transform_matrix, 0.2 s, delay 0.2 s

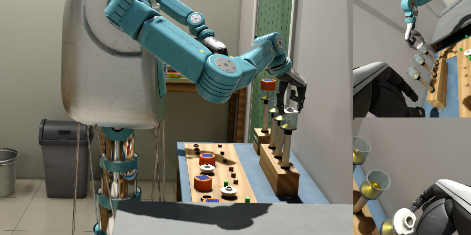R 521 -96 1022, 0 0 -100, 92 39 -1, 29, tips 15 16 124, 16 75 125, 6 45 62. L 343 293 1064, 17 -20 -97, -60 76 -26, 6, tips 15 -32 124, 16 -62 126, 6 -43 74. Base. Camera 134 -1652 1404, 3 97 -26, 100 -2 3
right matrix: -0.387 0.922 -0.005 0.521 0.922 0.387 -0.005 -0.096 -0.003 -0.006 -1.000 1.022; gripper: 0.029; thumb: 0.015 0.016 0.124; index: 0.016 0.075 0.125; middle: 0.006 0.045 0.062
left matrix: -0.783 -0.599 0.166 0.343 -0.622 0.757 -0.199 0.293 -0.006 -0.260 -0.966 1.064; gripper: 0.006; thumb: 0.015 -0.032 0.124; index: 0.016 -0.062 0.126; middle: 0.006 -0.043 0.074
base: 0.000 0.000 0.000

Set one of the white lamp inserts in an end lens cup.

right matrix: -0.388 0.922 -0.005 0.521 0.922 0.388 -0.004 -0.096 -0.002 -0.006 -1.000 1.019; gripper: 0.014; thumb: 0.016 0.025 0.123; index: 0.016 0.067 0.124
left matrix: -0.783 -0.600 0.166 0.343 -0.622 0.757 -0.199 0.293 -0.006 -0.259 -0.966 1.064
